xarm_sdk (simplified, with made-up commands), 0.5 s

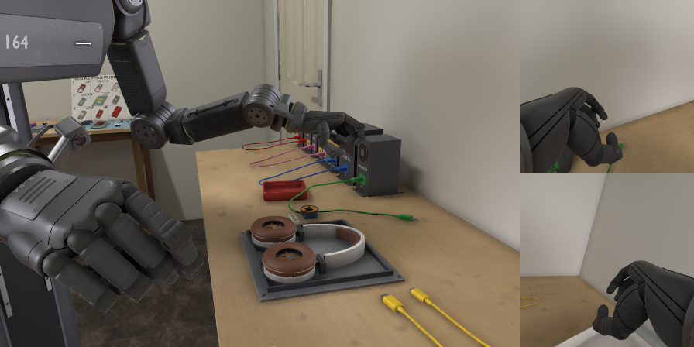R 478 -271 206, 62 24 -75, 76 -42 49, 10, tips 14 23 91, 15 56 91, 5 36 62, -8 34 56, -18 33 50. L 515 301 159, 60 -19 -77, -72 -54 -43, 13, tips 14 -21 91, 14 -57 92, 6 -36 62, -8 -34 55, -18 -32 50. Base. Camera 603 -460 343, -33 90 -29, 94 34 -4
right.set_servo_cartesian([478.0, -270.9, 205.9, 146.6, -26.5, 77.2])
right.set_gripper_position(111)
right.move_thumb(14.3, 23.2, 90.6)
right.move_index(14.7, 56.1, 91.3)
right.move_middle(5.0, 36.4, 62.3)
right.move_ring(-8.3, 34.0, 55.8)
right.move_little(-18.1, 32.6, 50.1)
left.set_servo_cartesian([515.0, 300.8, 158.6, -150.9, -27.6, -67.8])
left.set_gripper_position(137)
left.move_thumb(14.0, -21.3, 90.8)
left.move_index(14.4, -57.4, 91.7)
left.move_middle(5.7, -36.5, 62.0)
left.move_ring(-8.0, -33.7, 55.3)
left.move_little(-18.0, -32.4, 50.3)
base.move(0.0, 0.0, 0.0)

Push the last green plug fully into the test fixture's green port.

right.set_servo_cartesian([478.3, -271.8, 205.5, 146.5, -26.5, 77.2])
right.move_thumb(14.3, 23.2, 90.5)
right.move_index(14.2, 56.0, 92.1)
right.move_middle(5.0, 36.4, 62.4)
right.move_little(-17.9, 32.5, 50.1)
left.set_servo_cartesian([568.7, 348.1, 89.3, -170.5, -30.7, -29.9])
left.set_gripper_position(139)
left.move_thumb(14.1, -21.6, 90.8)
left.move_index(14.6, -56.7, 91.5)
left.move_middle(5.7, -36.5, 61.5)
left.move_little(-17.8, -32.5, 49.9)
base.move(-0.1, 0.1, 0.0)
